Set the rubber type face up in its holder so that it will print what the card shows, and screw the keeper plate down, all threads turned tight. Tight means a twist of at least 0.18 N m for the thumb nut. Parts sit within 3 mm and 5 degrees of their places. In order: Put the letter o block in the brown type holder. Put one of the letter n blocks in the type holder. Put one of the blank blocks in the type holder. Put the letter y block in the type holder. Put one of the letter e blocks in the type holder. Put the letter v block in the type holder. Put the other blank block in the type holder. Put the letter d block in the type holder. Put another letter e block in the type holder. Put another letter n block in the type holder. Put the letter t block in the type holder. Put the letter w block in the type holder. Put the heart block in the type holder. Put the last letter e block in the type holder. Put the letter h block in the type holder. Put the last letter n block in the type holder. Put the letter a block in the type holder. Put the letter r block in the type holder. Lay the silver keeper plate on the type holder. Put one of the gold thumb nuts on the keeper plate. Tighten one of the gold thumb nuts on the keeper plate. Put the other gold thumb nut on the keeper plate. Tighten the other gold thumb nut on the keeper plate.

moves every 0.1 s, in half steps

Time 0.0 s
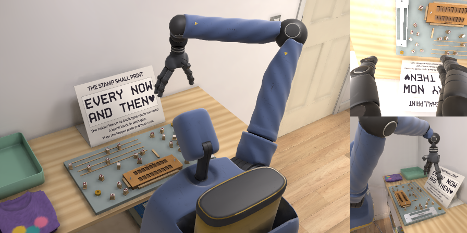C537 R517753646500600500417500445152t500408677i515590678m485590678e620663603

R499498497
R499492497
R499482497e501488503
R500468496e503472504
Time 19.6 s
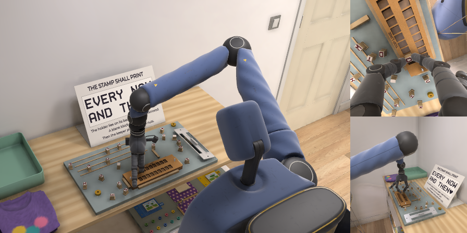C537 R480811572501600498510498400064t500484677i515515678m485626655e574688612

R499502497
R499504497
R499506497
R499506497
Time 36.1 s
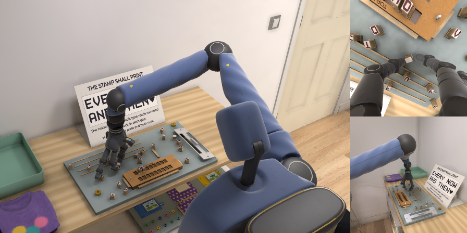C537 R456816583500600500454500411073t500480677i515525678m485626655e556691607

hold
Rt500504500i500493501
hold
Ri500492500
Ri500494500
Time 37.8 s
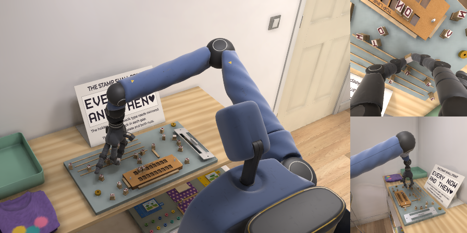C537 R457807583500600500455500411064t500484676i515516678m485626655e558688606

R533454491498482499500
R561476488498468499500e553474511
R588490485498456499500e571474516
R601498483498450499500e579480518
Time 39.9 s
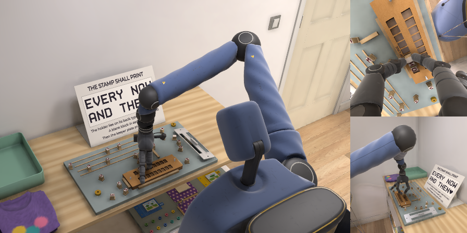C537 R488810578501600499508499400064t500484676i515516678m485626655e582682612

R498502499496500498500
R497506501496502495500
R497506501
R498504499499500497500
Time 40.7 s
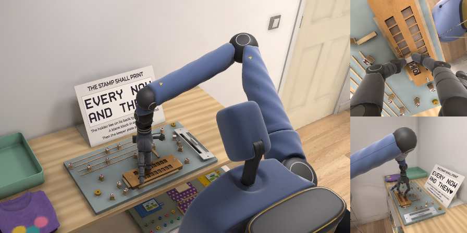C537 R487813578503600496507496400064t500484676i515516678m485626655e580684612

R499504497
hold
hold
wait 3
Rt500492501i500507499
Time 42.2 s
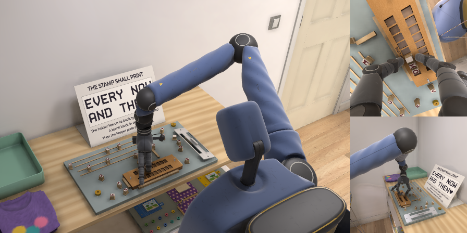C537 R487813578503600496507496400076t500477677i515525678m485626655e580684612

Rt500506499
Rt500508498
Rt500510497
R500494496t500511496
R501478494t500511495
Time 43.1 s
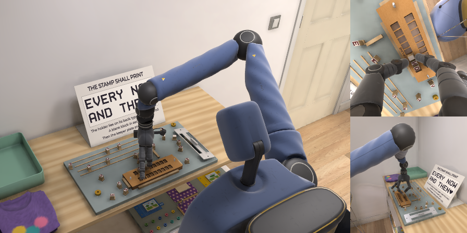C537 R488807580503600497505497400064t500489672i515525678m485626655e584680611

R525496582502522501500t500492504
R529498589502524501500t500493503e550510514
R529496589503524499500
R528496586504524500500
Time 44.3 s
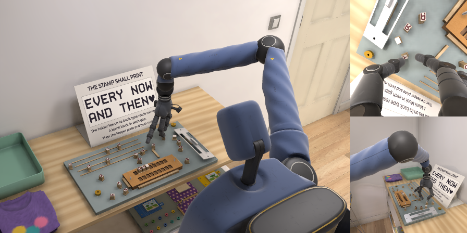C537 R506808634500600499457499410073t500480676i515525678m485626655e608688618

R502516505e496508503
Re493502501
hold
hold
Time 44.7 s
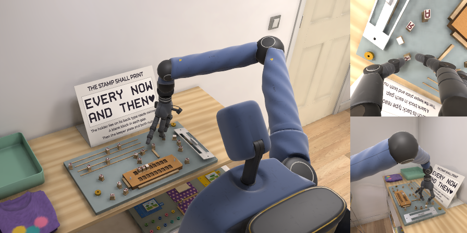C537 R506810636500600500456499410073t500480676i515525678m485626655e608688618

hold
R499498497
hold
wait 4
R495500504501498498500
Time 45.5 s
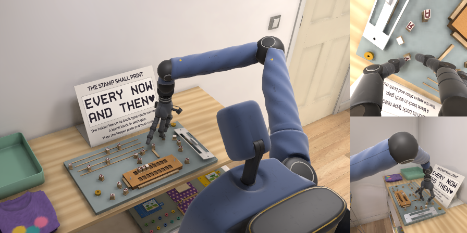C537 R506811635500600500456499410073t500480676i515525678m485626655e608688618

R494504511
R494508506500498500500
R497512501
R499512497
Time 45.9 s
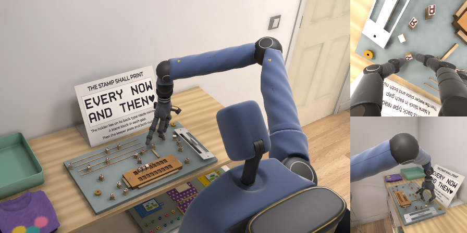C537 R505812637500600499458500409073t500480676i515525678m485626655e606690618

R499514497
R500512496
R500508496
R500502496
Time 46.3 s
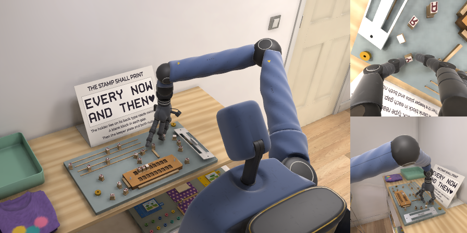C537 R505816637500600500458500409073t500480676i515525678m485626655e606692619

hold
hold
Rt500504501i500492501
hold
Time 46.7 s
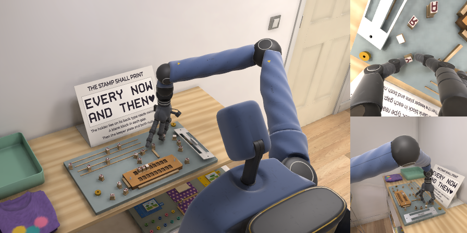C537 R505816637500600500458500409070t500482677i515521679m485626655e606692619

Rt500503500i500491500
hold
Rt500501499i500495498
Rt500503499i500493498
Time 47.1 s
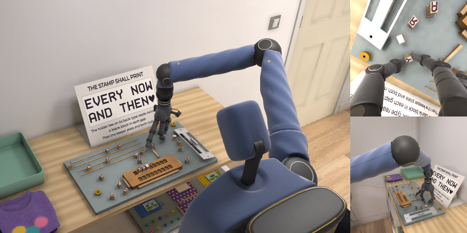C537 R505816637500600500458500409066t500483677i515516679m485626655e606692619

Rt500504499i500492497
Rt500505499i500491497
Rt500506498i500491496
Rt500507498i500490496
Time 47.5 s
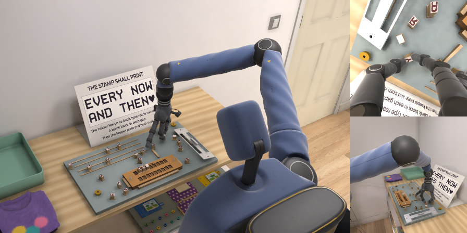C537 R505816637500600500458500409065t500483677i515515678m485626655e606692619

hold
hold
R499462497
R498430495
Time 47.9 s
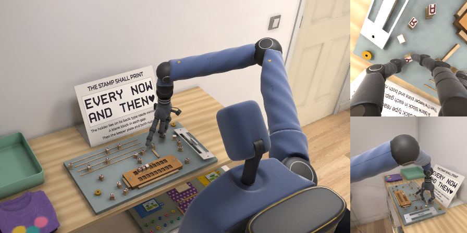C537 R505811637500600500458500409064t500484677i515515678m485626655e607691619

R494430481500496500500e502464485
R491454458500490500500
R482478429501482498500
R477490405499476497500
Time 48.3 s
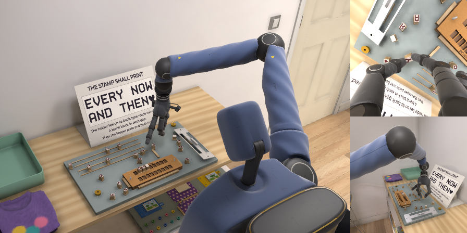C537 R502803626500600500467500406064t500484677i515515678m485626655e607684616

R473498391498472499500
R474498390498472499500e467488493
R474496390498472499500e462486490
R474496390496472498500e459490491
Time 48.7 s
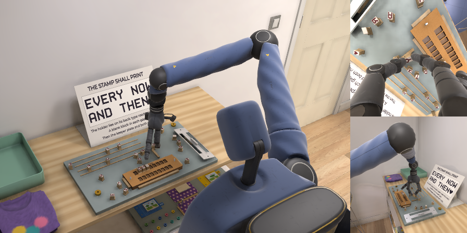C537 R497803603501600500487500401064t500484677i515515678m485626655e599680614

R474498390496472500500e459494491
R474498394496472500500e457492490
R480500411497478501500
R484504434497484501500
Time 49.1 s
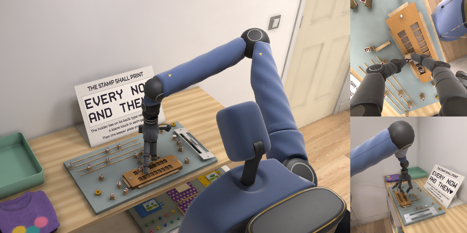C537 R492804583501600499505499400064t500484677i515515678m485626655e590678611

R491522463498490499500
R496538486
R499530497
hold
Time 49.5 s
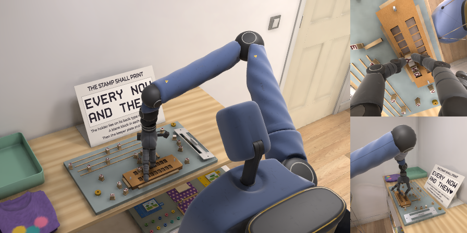C537 R491810580502600498508498400064t500484677i515515678m485626655e586682612

R501498498
hold
hold
hold
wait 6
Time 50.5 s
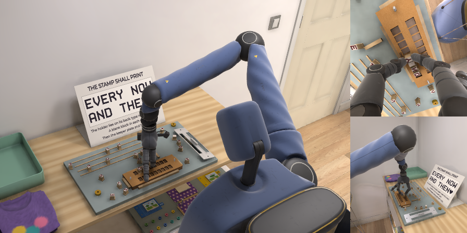C537 R491810580502600498508498400064t500484677i515515678m485626655e586682612

R500498496504502505500
R500498496509502509500
R500500496
R499502497
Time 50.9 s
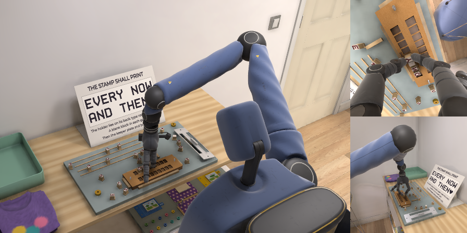C537 R492810580498600502507502400064t500484677i515515678m485626655e588682613

R497504496
R499502497
R499502497
R501504498
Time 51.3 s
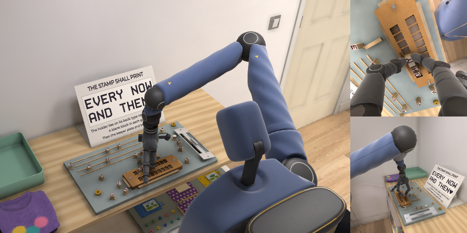C537 R491811580498600502507502400064t500484677i515515678m485626655e587682613

R499506497
R499506497
hold
hold
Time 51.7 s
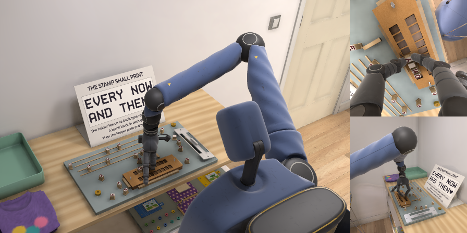C537 R491813580498600502507502400064t500484677i515515678m485626655e587683613

hold
hold
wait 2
Rt500493500i500507499
Rt500489500
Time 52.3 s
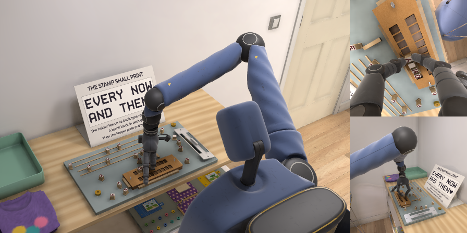C537 R491813580498600502507502400068t500481677i515517677m485626655e587683613

Rt500490499i500507499
Rt500497500i500507501
Rt500504500i500504501
Rt500506500i500502501
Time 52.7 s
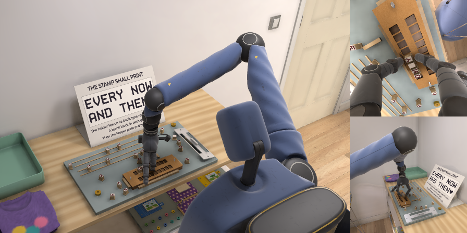C537 R491813580498600502507502400076t500477677i515525678m485626655e587683613

hold
hold
hold
R499478497e506486494
R496462498e508474490
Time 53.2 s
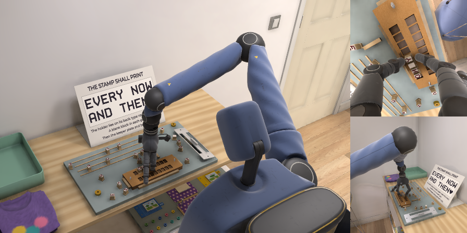C537 R491812580498600502507502400073t500480677i515525678m485626655e587682613

R480460496
R459474496500502500500
R429488497500504500500
R406496496501504498500
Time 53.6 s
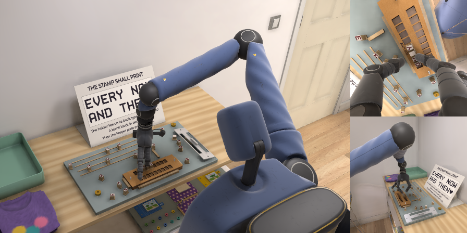C537 R483806580497600501505502400073t500480677i515525678m485626655e581679610

R395498495501506498500e406510476
R394498494500506500500e410510473
R397496496500504500500e413512471
R399496497500504500500e414516469
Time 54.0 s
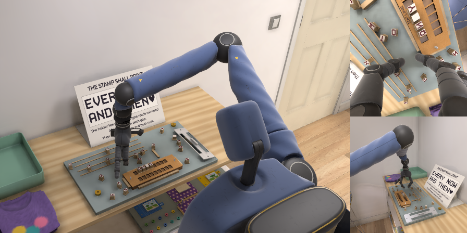C537 R463806580499600501502501400073t500480677i515525678m485626655e561681604

R397498496500506500500e414518466
R395498495501506503500e413522463
R395498495501506503500e413522459
R397498496502504501500e411524454
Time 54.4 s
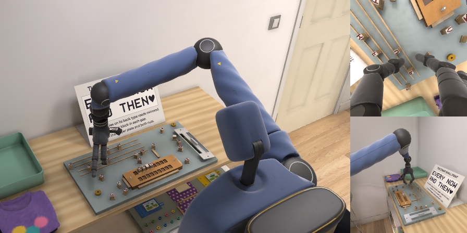C537 R439806579500600500497500400073t500480677i515525678m485626655e542684596

R396498498502504501500e410524448
R395498495502506501500e411526442
R395498495502506501500e409530436
R400500495502504501500e411534433
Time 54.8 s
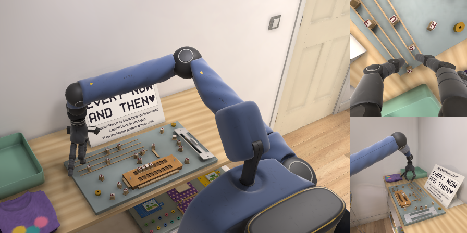C537 R416806579501600500494500400073t500480677i515525678m485626655e523689583

R421508498502504501500e430536445
R447518496e450536463
R476520498e475526484
R494516499501500503500
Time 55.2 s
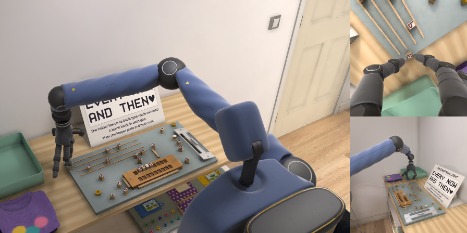C537 R404809579501600500492500400073t500480677i515525678m485626655e511695574

R502508501
hold
hold
hold
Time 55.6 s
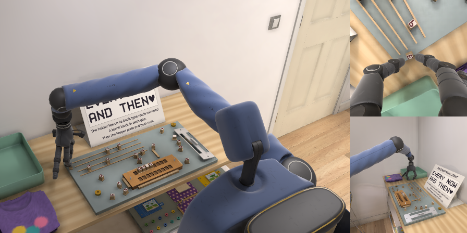C537 R404810579500600500492500400073t500480677i515525678m485626655e512696575

hold
hold
hold
R503498499
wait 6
R500504496500498500500
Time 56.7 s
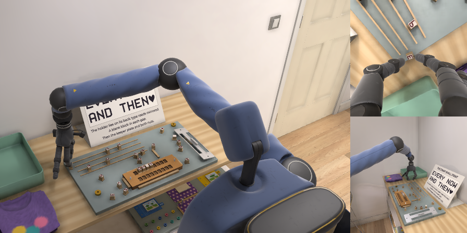C537 R404811579500600500492500400073t500480677i515525678m485626655e512696576

R498512495500496500500
R498518495500496500500
R499520497
R502516496
